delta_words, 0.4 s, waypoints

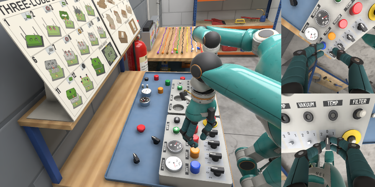R 287 527 845, 2 100 0, 20 -1 98, 8, tips 0 -14 144, 12 11 145, -12 11 145. L 136 448 428, 0 100 0, 89 0 45, 21, tips 0 20 145, 12 -18 147, -12 -19 147. Base. Camera 1435, -4 54 84, 100 8 0

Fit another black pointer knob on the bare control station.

R left 1 up 18 away 2 tipaway 0 open 4t500499500i500502500m500502500 L up 1 open 1t500500500i500499500m500500500 B500500500
